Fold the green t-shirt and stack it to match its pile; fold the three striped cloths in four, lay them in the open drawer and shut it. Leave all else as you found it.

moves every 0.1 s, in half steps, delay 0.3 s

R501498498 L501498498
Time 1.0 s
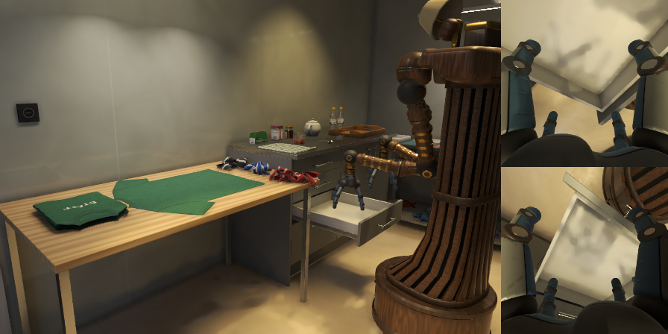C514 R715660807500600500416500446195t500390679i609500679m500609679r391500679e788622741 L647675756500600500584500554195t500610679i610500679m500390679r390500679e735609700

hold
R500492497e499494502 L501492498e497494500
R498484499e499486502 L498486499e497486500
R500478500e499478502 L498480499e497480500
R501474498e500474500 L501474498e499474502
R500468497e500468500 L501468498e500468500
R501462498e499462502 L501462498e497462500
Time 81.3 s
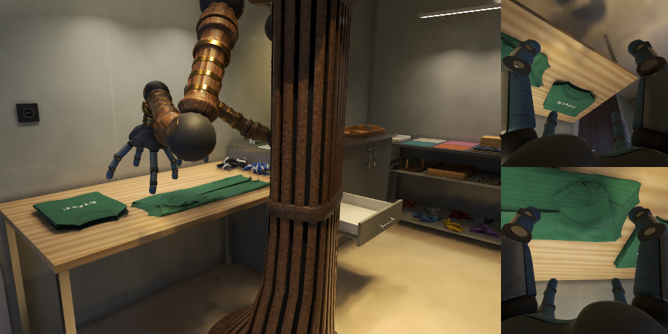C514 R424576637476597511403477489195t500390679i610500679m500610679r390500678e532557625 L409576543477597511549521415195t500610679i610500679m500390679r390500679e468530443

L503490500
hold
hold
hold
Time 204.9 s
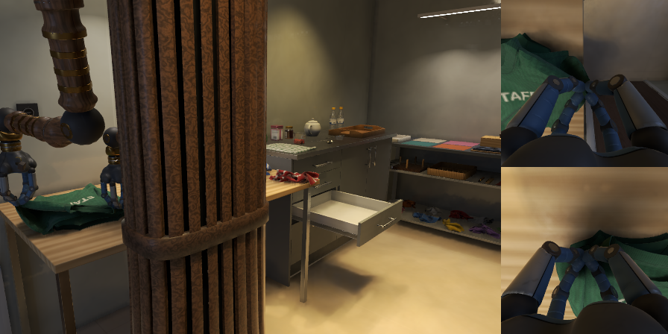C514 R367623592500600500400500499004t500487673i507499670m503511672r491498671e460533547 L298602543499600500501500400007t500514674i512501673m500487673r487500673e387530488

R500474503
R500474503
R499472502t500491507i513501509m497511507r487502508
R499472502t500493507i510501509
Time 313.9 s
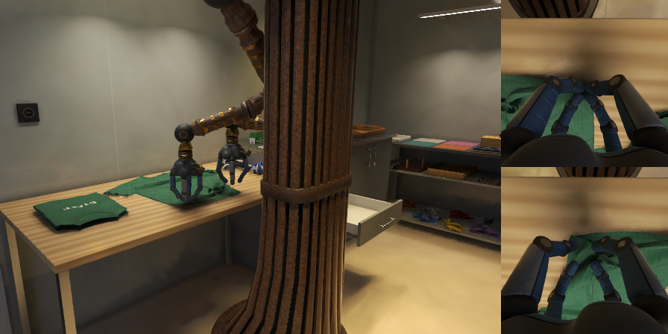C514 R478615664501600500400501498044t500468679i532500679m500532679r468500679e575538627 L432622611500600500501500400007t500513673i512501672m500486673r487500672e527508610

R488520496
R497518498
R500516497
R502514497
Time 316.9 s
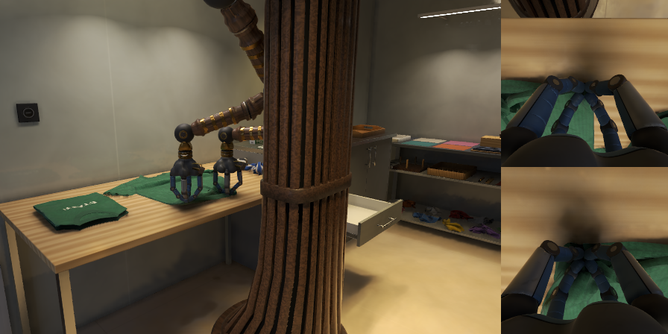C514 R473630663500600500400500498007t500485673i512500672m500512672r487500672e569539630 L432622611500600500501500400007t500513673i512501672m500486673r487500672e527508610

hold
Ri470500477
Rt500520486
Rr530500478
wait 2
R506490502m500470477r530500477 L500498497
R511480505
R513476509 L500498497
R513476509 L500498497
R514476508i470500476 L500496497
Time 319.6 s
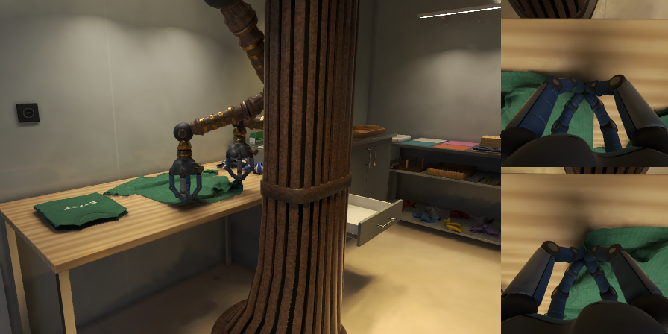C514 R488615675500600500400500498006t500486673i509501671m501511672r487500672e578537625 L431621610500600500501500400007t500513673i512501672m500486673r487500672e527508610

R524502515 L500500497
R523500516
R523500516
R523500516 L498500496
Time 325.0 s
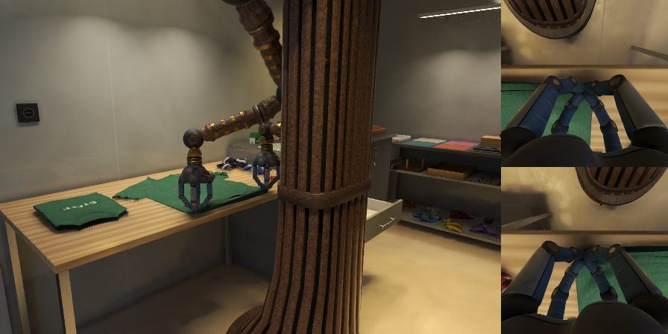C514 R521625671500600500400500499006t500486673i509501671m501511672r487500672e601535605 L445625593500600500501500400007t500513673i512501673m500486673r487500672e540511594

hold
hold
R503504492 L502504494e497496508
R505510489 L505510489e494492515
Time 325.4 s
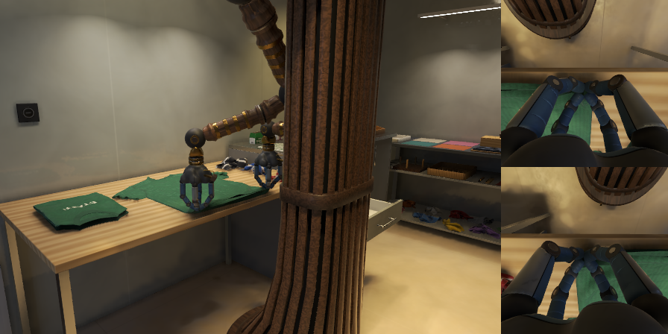C514 R522624670500600500400500499006t500486673i509501671m501511672r487500672e601535605 L446624591500600500501500400007t500513673i512501673m500486673r487500672e540511594

R504512491 L506514492e492492519
R503510492 L503512492e492494519
R502506494 L500508493e495496511
hold
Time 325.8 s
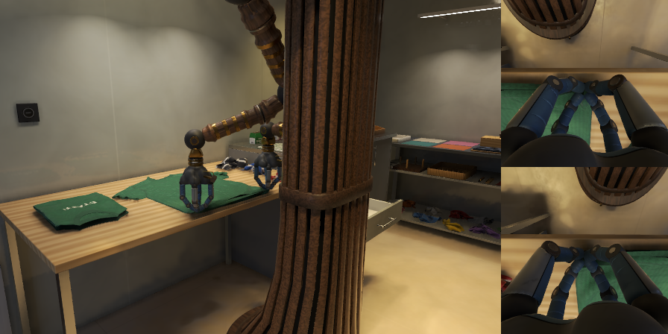C514 R522626669500600500400500499006t500486673i509501671m501511672r487500672e601534605 L446626591500600500501500400007t500513673i512501673m500486673r487500672e539510595

hold
hold
L501498498
hold
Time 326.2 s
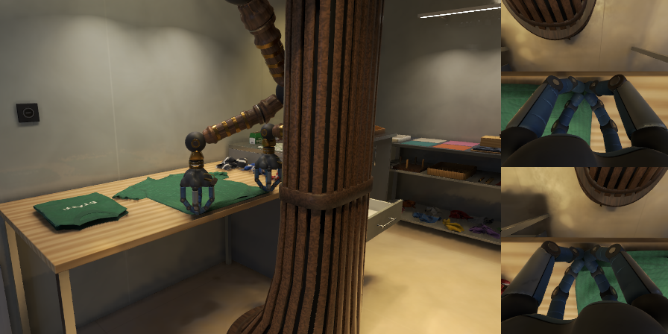C514 R522628668500600500400500499006t500486673i509501671m501511672r487500672e602534604 L447628590500600500501500400007t500513673i512501673m500486673r487500672e538509598

R501498498 L501498498
R502498497
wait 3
Rt500517488i477499482m499475481r526500481 Lt500483488i474499480m500527480r526500481
Rt500504497i494499495m499492494r509500494 Lt500497497i491499493m500510493r509500494
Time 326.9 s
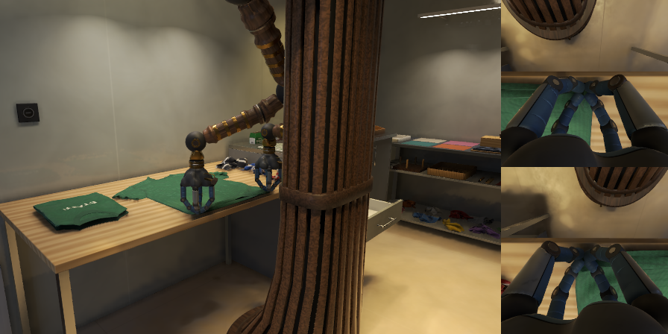C514 R523627668500600500400500499006t500486673i509501671m501511672r487500672e602534604 L447627590500600500501500400007t500513673i512501673m500486673r487500672e539509598

Rt500488504i515499505m499513504r488500504 Lt500514504i513499504m500490504r488500504
Rt500482505i523499507m499521506r480500506 Lt500519505i521499506m500482506r480500506
Rt500481505i526500508m499524507r477500507 Lt500520505i523499507m500479506r477499507
Rt500490503i515500505m500514505r486500505 Lt500510503i514500505m500486504r486500505
Rt500498501i505500502m500505502r496500502 Lt500502501i505500502m500495502r495500502
Rt500501500r501500500 Lt500499500m501500500
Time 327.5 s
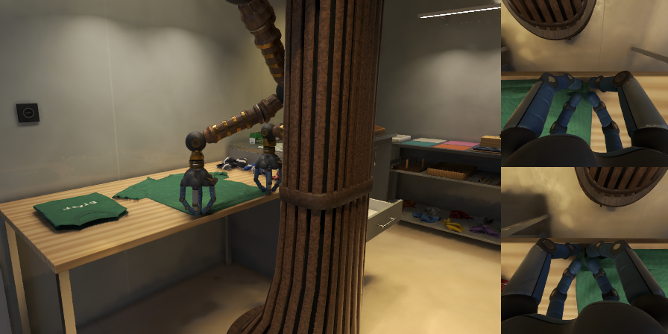C514 R523627668500600500400500499032t500472678i524500676m500524676r475500676e602534604 L447627590500600500501500400032t500528677i525500676m500475677r475500676e538509598

Li499500500m500501500
Li499500499r501500499
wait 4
L501500496
hold
L500500497
hold
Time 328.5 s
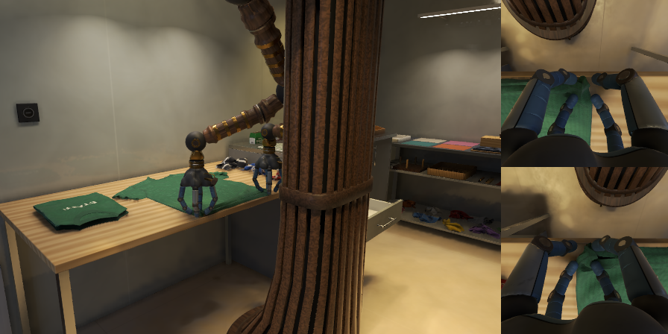C514 R523627668500600500400500499046t500467679i533500679m500533679r467500679e602534604 L447627590500600500501500400046t500533679i533500679m500467679r467500678e538509598

hold
R500486497 L501486498
R500472497 L501472498
R501468498 L500468497
R501468498 L500470497
R500468497 L500468497
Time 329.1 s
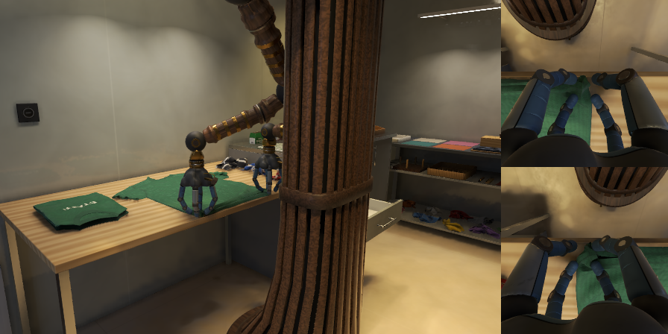C514 R523626668500600500400500499046t500467679i533500679m500533679r467500679e602534604 L447626590500600500501500400046t500533679i533500679m500467679r467500678e539508598

R498466496t500499500i501500500m500501500r499500500 L498466499t500501500i501500500m500499499r499500500
R486454495502500501500 L495456504502500501500
R473442493503500502500t500498500i502500500r498500500 L490444507503500502500t500502500i502500500m500498500r498500500
R468438490503500502500m500501500 L486438510505500503500
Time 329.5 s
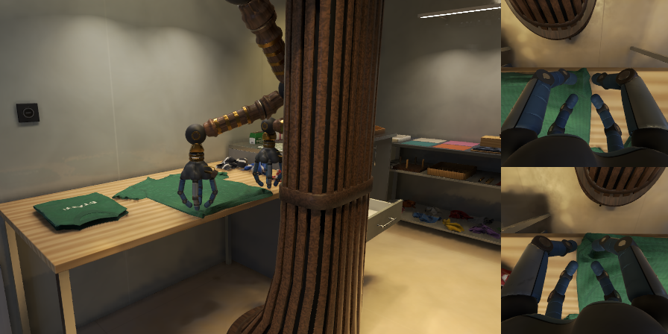C514 R523619668500600500400500499046t500467679i533500679m500533679r467500679e603534603 L447619590500600500501500400046t500533679i533500679m500467679r467500678e541506599

R466438488504500505500t500498500i502500500m500502500r498500500 L487438511505500503500t500502500i502500500m500498500r498500500
R465438490504500505500 L489438512505500503500
R467438491503500502500t500498500i502500500m500502500r498500500 L487438511502500504500t500502500i502500500m500498500r498500500
R468436490503500502500 L487438511502500504500
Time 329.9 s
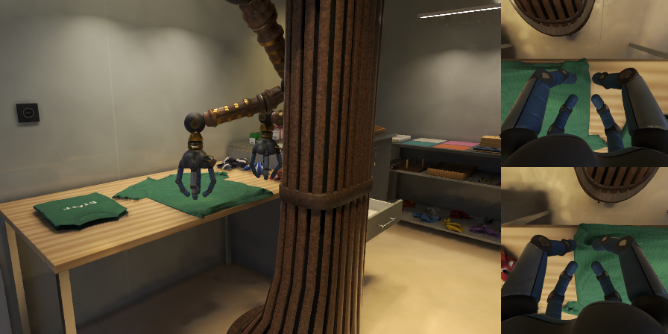C514 R518607667498600502400498499049t500465679i535500679m500534679r466500679e603534604 L445607592498600502501502400049t500534679i534500679m500466679r466500678e544503601

R467436491502500504500t500498500i502500500m500502500r498500500 L487440511505500503500t500502500i502500500m500498500r498500500
R466438488502500504500 L487440511505500503500
R468444490503500502500 L489442509503500502500
R482464494503500502500 L492464504
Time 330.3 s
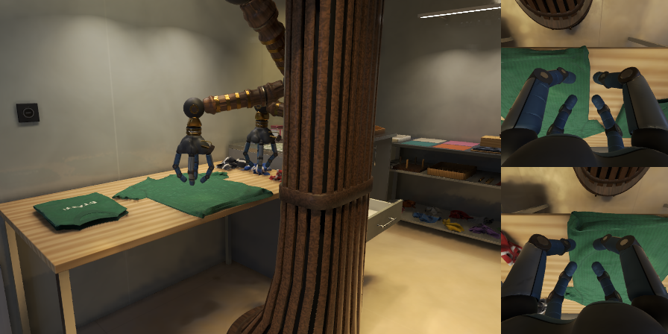C514 R510593666495600505400495499053t500463679i536500679m500536679r464500679e600535605 L442593595495600504501504400053t500537679i536500679m500464679r464500678e546499604

R495488497 L497490500502500501500
L500500497
hold
hold
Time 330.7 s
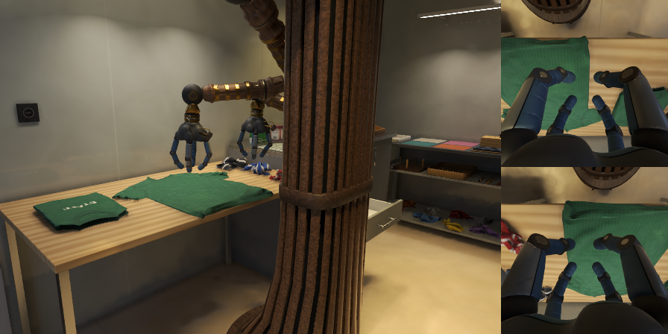C514 R504582664493599507400493499056t500462679i538500679m500537679r463500679e597536608 L440582598493600507501507400055t500538679i537500679m500463678r463500678e547497606

hold
B499503496
B499511485
B498522470
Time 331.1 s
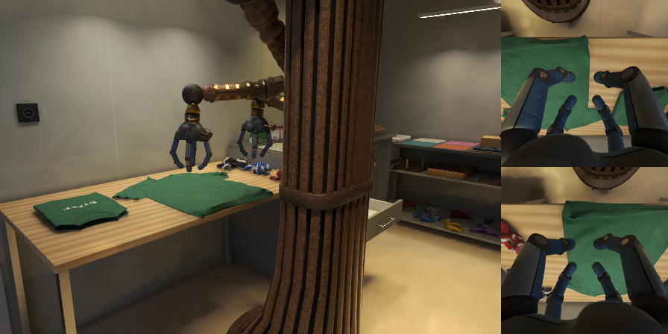C514 R504582664493599507400493499056t500462679i538500679m500538679r463500679e597536608 L440582598492599507501507400055t500538679i537500679m500463678r463500678e547497605

B498533456
B498542444
B499547436
B499550432
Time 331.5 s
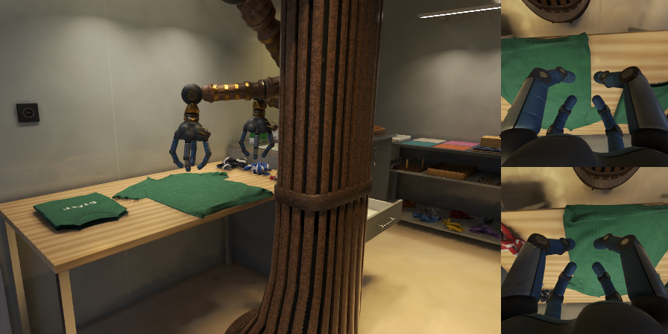C514 R506582663493599507400493503056t500462679i538500679m500538679r463500679e596536602 L439582600493599507496507400056t500538679i537500679m500463678r463500678e545497602

B499550433
B499546436
B499540444
B499533455
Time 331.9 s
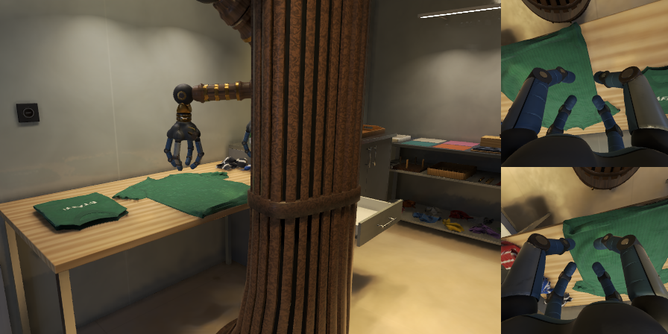C514 R511582652495599509403493525056t500462679i538500679m500538679r463500679e587536577 L431582605495599509475507404056t500538679i537500679m500463678r463500678e538497587

B499523468
B499511484
hold
hold
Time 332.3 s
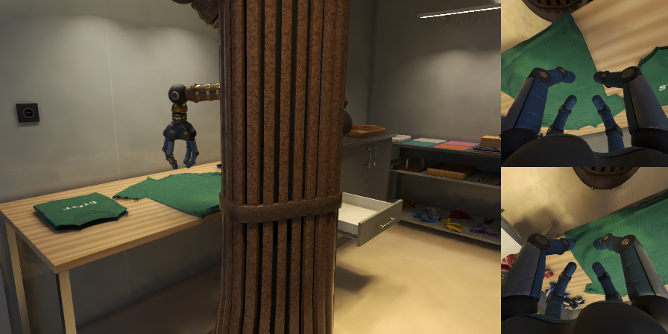C514 R513582645496599510408493539056t500462679i538500679m500538679r463500679e575536557 L427582611496599510461507408056t500538679i537500679m500463678r463500678e529497575

hold
hold
hold
hold
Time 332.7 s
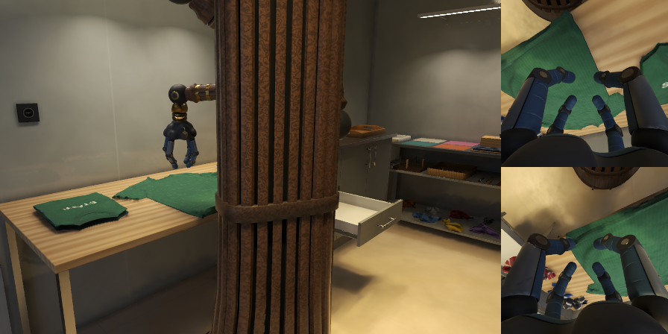C514 R514582645496599510409493541056t500462679i538500679m500538679r463500679e573536554 L427582612496599510458507410056t500538679i537500679m500463678r463500678e527497573

R497504498 L497506498
R501518498e500518500 L501518498e500518500
R501534498e500536500 L501534498e500536500
R501542498e500544500 L501542498e500542500
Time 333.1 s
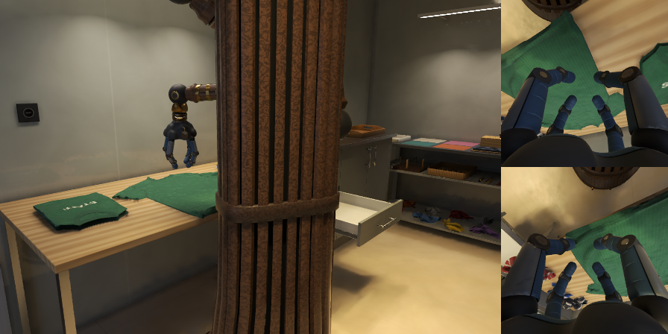C514 R514582644496599510409493541056t500462679i538500679m500538679r463500679e573536554 L427582612496599510458507410056t500538679i537500679m500463678r463500678e527497573

R498538499e499542502 L500540497e499540502
R498530496e499538502 L500530497e500536503
R498514496e499522502 L500514497e502520501
hold
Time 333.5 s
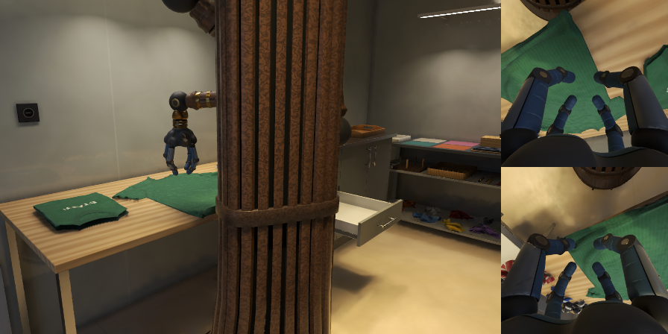C514 R514590644496599510409493541056t500462679i538500679m500538679r463500679e573542554 L427590612496599510458507410056t500538679i537500679m500463678r463500678e527503573

hold
hold
hold
R477506481500496500500t500501500 L467506511500496500500
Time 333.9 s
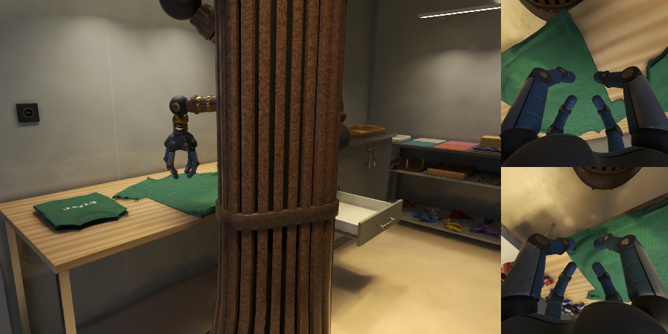C514 R514593644496599510409493541056t500462679i538500679m500538679r463500679e573547554 L427593612496599510458507410056t500538679i537500679m500463678r463500678e527508573

R452510464498492499500i499500500m500499500r501500500 L438512525498492499500t500499500i499500500
R442512457497490498500 L429514528497490498500
R442512457498488499500i498500499m500498499r502500499 L429514528498488499500
R445512456498488499500t500501500m500499500r501500500 L432512527498490499500
R451510458498490499500 L437510524500490497500
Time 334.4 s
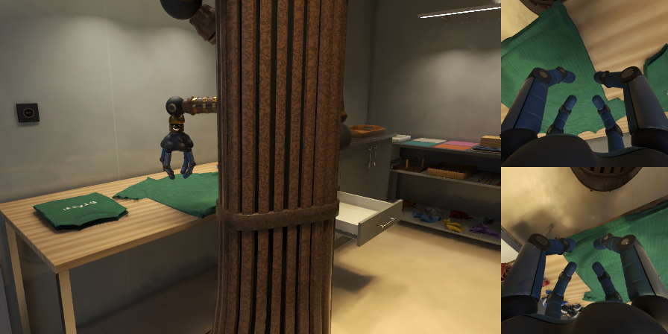C514 R509595640496600509408493539055t500463679i538500679m500537679r463500679e574547554 L421594615496600509461507408055t500538679i537500679m500462678r463500678e521511578

R471504475 L462506512e460524511
R491502491 L489502502502498501500e485526477
L501498498e494526464
Le491526464
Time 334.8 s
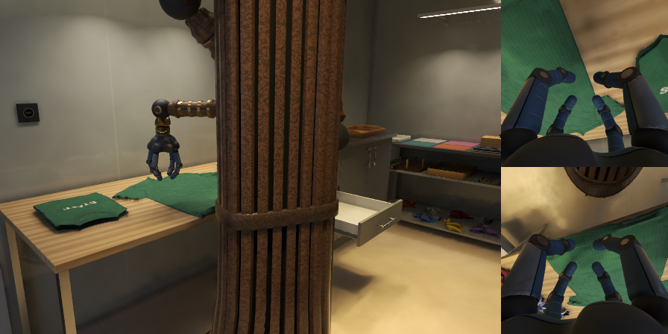C514 R497597631497600507405495531053t500464679i536500679m500536679r464500679e573548556 L405597621498600506469505405055t500537679i537500679m500462678r463500678e507518588

R488502489499498502500 L485502504500498500500t500498500i498500500m500501500r501500500e475528480
R465508473498492499500 L454508519500494500500t500495498i494500498m500506498r506500498e441542490
R449512461498490499500t500501500m500499500r501500500 L433512529500492497500t500499500i499500500m500501500r501500500e413554488
R444512458498490499500 L429514528500490497500i501500501e409548494
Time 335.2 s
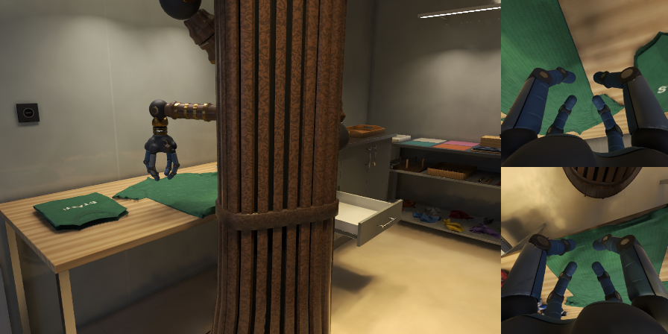C514 R496598630497600507405495530053t500464679i536500678m500536679r464500679e573548556 L404598622497600507470505405055t500537679i537500679m500462678r463500678e504523582

R444512458498490499500t500502500i499500500m500497499r503500499 L430514526500490497500m500499501r499500501e416534504
R447512457498490499500t500505498i494500498m500493497r508500497 L433512526500490500500e421524515
R450510457497490500500t500501500i499500500m500498500r502500500 L433510529500490500500e417524507
R451510458497490500500i499500501m500501501r499500501 L435510530501490498500e412526496
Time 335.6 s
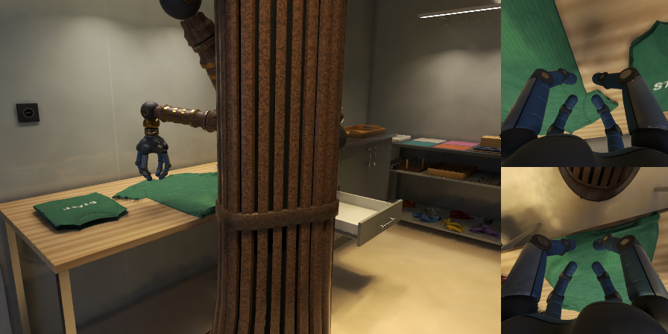C514 R486600623498600506403496524051t500465679i536500678m500536679r464500679e571549559 L392600627497600505476504403050t500535678i534500678m500465678r465500678e488533580

R460508467497492500500 L449510520503492500500e424522486
R480504483 L474504509502496501500e450522470
Le467522460
Le471520458
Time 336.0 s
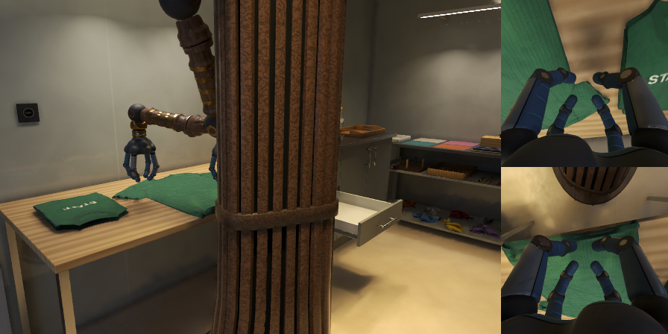C514 R474603614498600504401498517046t500467678i534500678m500532678r468500678e567550564 L377603634499600502483502401051t500535679i536500679m500464679r465500679e468539582

Le470518459
Le469516464
L500500500503500500500e470514466
Le470510469
